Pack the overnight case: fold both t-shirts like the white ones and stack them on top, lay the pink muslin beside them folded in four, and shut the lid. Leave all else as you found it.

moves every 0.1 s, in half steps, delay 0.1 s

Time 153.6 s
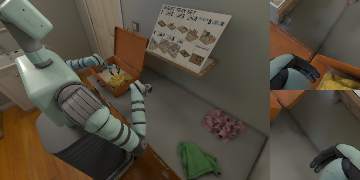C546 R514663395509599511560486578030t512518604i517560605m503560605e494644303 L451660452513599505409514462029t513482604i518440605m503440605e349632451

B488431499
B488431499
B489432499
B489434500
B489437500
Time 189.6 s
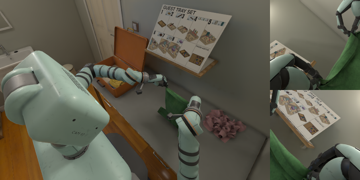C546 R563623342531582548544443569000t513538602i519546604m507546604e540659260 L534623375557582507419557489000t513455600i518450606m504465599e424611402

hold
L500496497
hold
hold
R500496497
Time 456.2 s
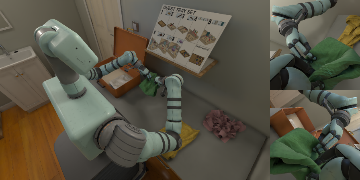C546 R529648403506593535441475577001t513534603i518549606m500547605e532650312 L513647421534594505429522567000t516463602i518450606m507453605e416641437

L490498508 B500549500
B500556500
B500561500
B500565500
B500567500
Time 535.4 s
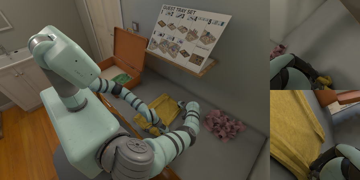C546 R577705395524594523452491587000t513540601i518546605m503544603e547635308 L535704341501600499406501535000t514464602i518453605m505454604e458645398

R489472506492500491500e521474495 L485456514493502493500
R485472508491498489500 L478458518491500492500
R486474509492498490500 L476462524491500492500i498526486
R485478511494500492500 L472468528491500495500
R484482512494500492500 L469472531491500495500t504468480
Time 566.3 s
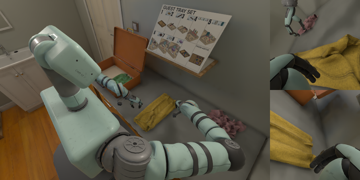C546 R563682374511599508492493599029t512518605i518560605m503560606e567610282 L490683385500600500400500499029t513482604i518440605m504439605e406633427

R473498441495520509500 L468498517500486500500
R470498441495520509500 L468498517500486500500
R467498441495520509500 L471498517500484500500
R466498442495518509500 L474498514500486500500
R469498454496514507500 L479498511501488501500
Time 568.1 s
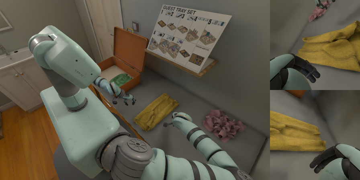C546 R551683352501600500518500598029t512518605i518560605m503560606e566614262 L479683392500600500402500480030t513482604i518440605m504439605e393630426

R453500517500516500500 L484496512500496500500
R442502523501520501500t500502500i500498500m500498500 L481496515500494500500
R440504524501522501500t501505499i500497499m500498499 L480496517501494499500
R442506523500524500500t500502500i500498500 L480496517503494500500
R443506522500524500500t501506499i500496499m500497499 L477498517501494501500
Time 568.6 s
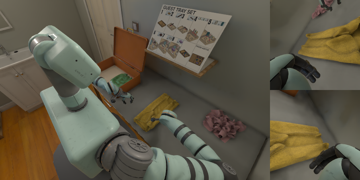C546 R537684358499600500536500593024t513521604i518558605m503558605e563624269 L475683396501600500403501475030t513482604i518440605m504439605e388627426

R444508520500522500500t500500501i500499500m500499500e473546548 L476498518500496500500e480472504
R444512520500520500500t500504499i500498500m500499500e469546550 L477496520500496500500
R444516520501520499500t500498501i500501501e461550546 L476496518500494500500
R447522517501520499500t500498500 L473498518500492500500
R451526515500518500500 L473498521500492500500
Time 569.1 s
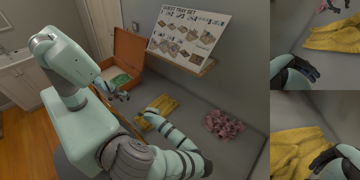C546 R521689365500600500556500583021t513523605i518556605m503556605e552641284 L467682402500600500405500469030t513482604i518440605m504439605e380618426

R461522513500514500500t500499500 L478498515
R474516509500510500500 L485498508500498500500
R487508502 L492498503501498501500
hold
hold
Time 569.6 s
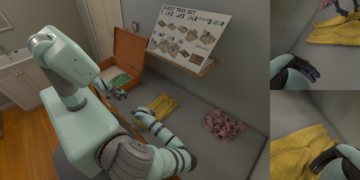C546 R514693367500600500562500578022t513522604i518557606m503556605e545648289 L464683405500600500406500467030t513482604i518440605m504439605e377615425

hold
hold
L500496497
R501498496
hold
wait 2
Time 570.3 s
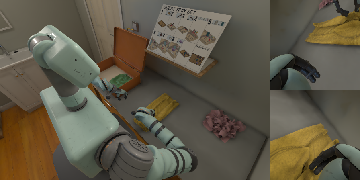C546 R515693367500600500562500578022t513522604i518557606m503556605e545647288 L464683405500600500406500467030t513482604i518440605m504439605e377615425

R499502499500506500500
R497508500500514500500
R496516502501520499500
R496520502501522499500e474522509
R499522499500520500500e478518507
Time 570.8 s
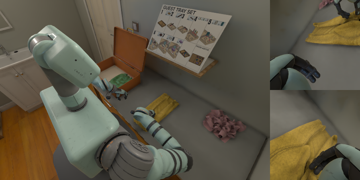C546 R514697367500600500572500569022t513522604i518557606m503556605e540652289 L464683405500600500406500467030t513482604i518440605m504439605e377615426

R500520497500516500500e480514504
R500520497
R503522494
R503516494
R503510494
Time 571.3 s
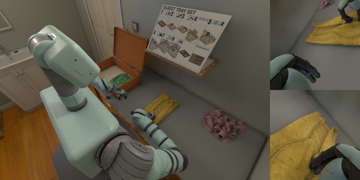C546 R514703367500600500577500564022t513522604i518557606m503556605e538654290 L464683405500600500406500467030t513482604i518440605m504439605e377615426

Rm500501501
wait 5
Rt500503499i500497499m500500501
Rt501515496i500490497m500496499
Rt502525491i499483494m500492497
Rt503528488i499482493m500490496
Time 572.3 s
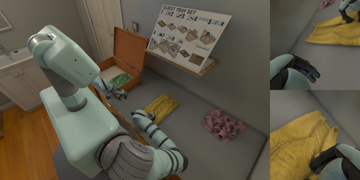C546 R514704367500600500577500564016t513526604i518553605m503555605e538654289 L464683405500600500406500467030t513482604i518440605m504439605e377615426

Rt504526486i499482492m501489496
Rt504526485i500481491m501490496
Rt504527483i499479490m500490496
Rt504528482i498478489m500489495
Rt504529482
Ri498477488m501489496
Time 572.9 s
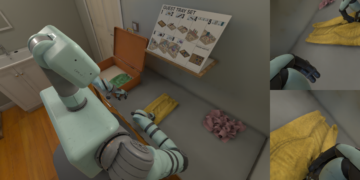C546 R514704367500600500577500564000t514535602i518548604m504548604e538654289 L464683405500600500406500467030t513482604i518440605m504439605e377615426

hold
Rt504530481i498476488m500489495
Rt504531481m500488495
Ri498476487
Rt504532480i498475486m501488494
hold
hold
Rt504533479
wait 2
R499492499
R499484499
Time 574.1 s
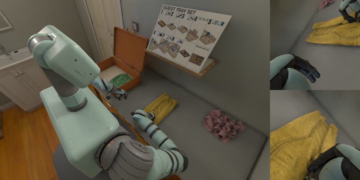C546 R514703367500600500577500564000t514535603i518547605m504547604e538654289 L464683405500600500406500467030t513482604i518440605m504439605e377615426

R497478500500498500500
R497474500
R496476502500498500500
R495482503499496499500e503494511
R492488509494494495500e497496524
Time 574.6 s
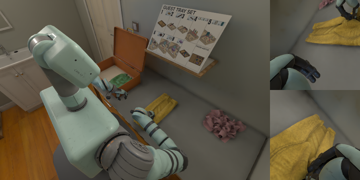C546 R514698368500600500576500565000t514535603i518547605m504547604e538654290 L464683405500600500406500467030t513482604i518440605m504439605e377615426

R489492512488494489500e483502533
R484494515484494485500e474504541
R481492518485492484500
R484494515488494486500
R488498508491496492500
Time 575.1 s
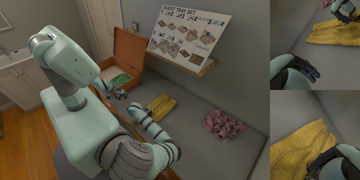C546 R510697372512599488571500570000t514535603i518547605m504547604e533654299 L464683405500600500406500467030t513482604i518440605m504439605e377615426

R495498503
L503496497
R500496497
L500498497
R500498497
R504500493504502504500
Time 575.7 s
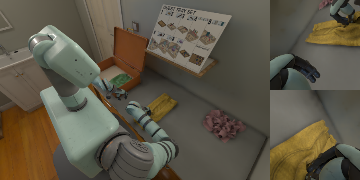C546 R509696373514598485570500571000t514535603i518547605m504547604e531654302 L464683405500600500406500467030t513482604i518440605m504439605e377615426

R509502487510504509500
R516506479518506516500
R520514475521508519500
R521522473515510513500
R520526475507510507500t504532480i498475486e515498471
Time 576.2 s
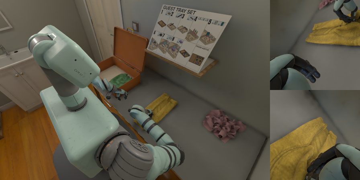C546 R512699370504600496573500568000t514535603i518547605m504547604e536654293 L464683405500600500406500467030t513482604i518440605m504439605e377615426

R512518484503508503500t503525487i498480491m500491496
R504504493t500508497i499493497m500499499
R501498496500500500500t499494501i500503500m500504501
Rt499492502i500504500m500505501
Rt499492502i500505501m500504501
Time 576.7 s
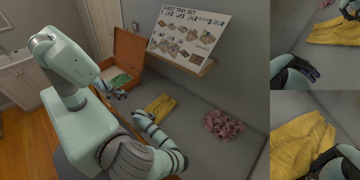C546 R515703366501600500577500564004t513532603i518548605m504549605e539653289 L464683405500600500406500467030t513482604i518440605m504439605e377615426

Rt499493501i500504500m500503500
Ri500503500m500503500
Rt500498500i500502500
hold
Rt500499500i500502500m500502500
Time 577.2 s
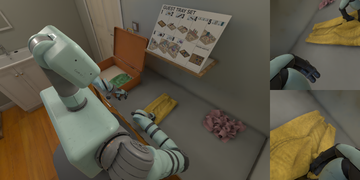C546 R515703366501600500577500564017t513524605i518554605m504554605e539653289 L464683405500600500406500467030t513482604i518440605m504439605e377615426

R500496497t500498500i500503500m500503500
R501492496500498500500i500502500m500502500 L501496496
R501472496500492500500t500497500i500503500m500503500 L508496491500504500500
R503452497500486500500 L515498486500508500500
R504446496500482500500m500502500e530474497 L520498483500510500500
R505448494500480500500t500499500i500501500e534468498 L523498483500512500500
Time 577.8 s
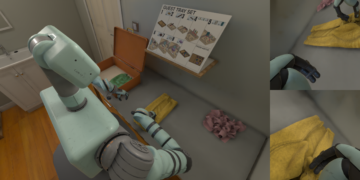C546 R515696366501600500572500570024t512521605i518558605m504557605e541652288 L466683403500600500404500470030t513482604i518440605m504439605e379616426

R509460492500478500500t500499500m500501500 L523496480500514500500
R515472492500474500500i500501500m500501500 L520496480500516500500
R522478487500472500500t500499500 L520496480500516500500
R529480486500472500500t500499500i500501500m500501500 L522496482501516499500
R537482482500474500500 L522496482499516499500
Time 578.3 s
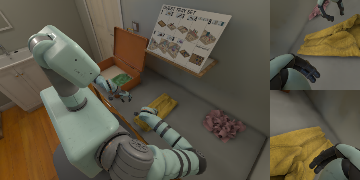C546 R521687364501600500551500586026t512520605i518559605m503559605e553639283 L473683398500600500401500486030t513482604i518440605m504439605e386620428

R543484479500474503500t500499500i500501500 L522496482500516500500
R550484477501474501500 L520494480500516500500
R555486474500472500500t500499500m500501500 L520494480500516500500
R561488471500472500500e533432454 L522496482500516500500
R566490471500474500500t500499500i500501500e527432455 L522494482500516500500
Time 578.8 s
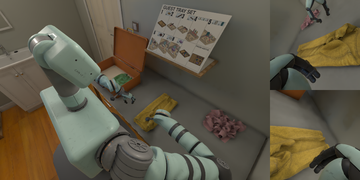C546 R535684357501600500527500596028t512519605i518560605m503560605e563624271 L479682394500600500400500501030t513482604i518440605m504439605e393622430

R572490471499474501500 L520494480500516500500
R573492469499474501500 L520494480500516500500
R559494473500478500500 L516494485500512500500
R541496481501486499500 L511496488499508499500
R519498490500492500500
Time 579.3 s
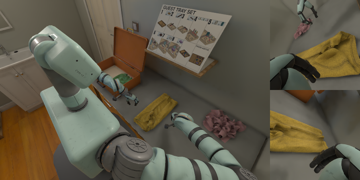C546 R551682351500600500508500600029t512519605i518561605m503560605e566611262 L484681390500600500401500513030t513482604i518440605m504439605e399623431

R505496497 L499498499500502500500
R499496499500500500500
L499496499
hold
hold
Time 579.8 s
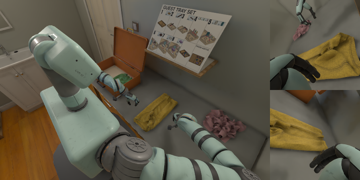C546 R553682350500600500506500600029t512519605i518561605m503560605e567608261 L484681389500600500401500515030t513482604i518440605m504439605e400623431

hold
R497498500 L497498500
hold
R497498500
hold
hold
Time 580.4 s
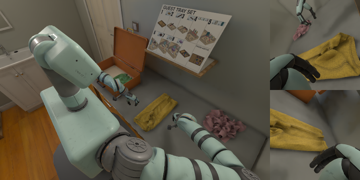C546 R553683350500600500506500600029t512519605i518561605m503560605e567609261 L484681390500600500401500515030t513482604i518440605m504439605e399623431

hold
R489498503500504497500t501499500i500501500m500501500 L514500505500506500500
R476498508498510496500t501497500i500502500m500502500 L533502511500512500500t500499500
R467500516498514496500m500502500 L551506518500518500500i500501500m500501500
R460502521500516494500m500502500 L561510519500522500500m500502500
R455502524500518492500t500498500i500502500m500502500 L564510522501524499500t500495499i500503499m500502499
